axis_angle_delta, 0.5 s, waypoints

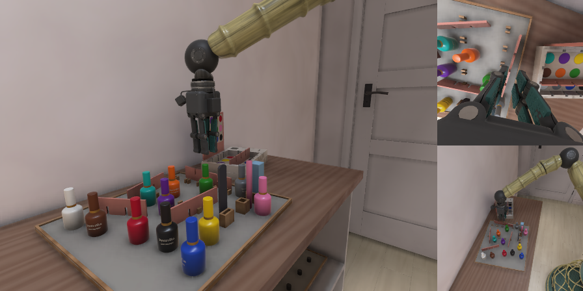R 752 -440 120, 0 0 -100, -27 -96 0, 20. Camera 433 110 256, 44 -87 -21, -90 -44 -3

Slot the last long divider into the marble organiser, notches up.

position: 0.0 0.1 -7.3
